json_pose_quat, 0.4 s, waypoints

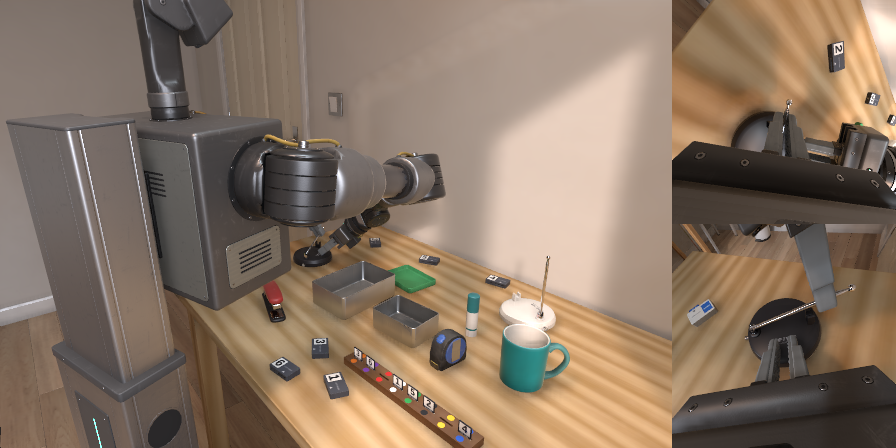R 570 92 39, -17 73 -66, 97 22 0, 13. L 617 146 68, 32 -37 -87, 9 -91 41, 6. Base. Camera -417 -678 566, 76 56 -34, 58 -81 -3
{"right": {"position": [0.570, 0.092, 0.039], "rotation": [0.322, -0.568, -0.713, -0.255], "gripper": 0.013}, "left": {"position": [0.617, 0.146, 0.068], "rotation": [0.202, 0.965, 0.079, 0.149], "gripper": 0.006}, "base": [0.000, 0.000, 0.000]}

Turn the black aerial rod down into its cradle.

{"right": {"position": [0.570, 0.092, 0.036], "rotation": [0.321, -0.569, -0.714, -0.252]}, "left": {"position": [0.620, 0.146, 0.062], "rotation": [0.187, 0.970, 0.089, 0.125], "gripper": 0.007}}
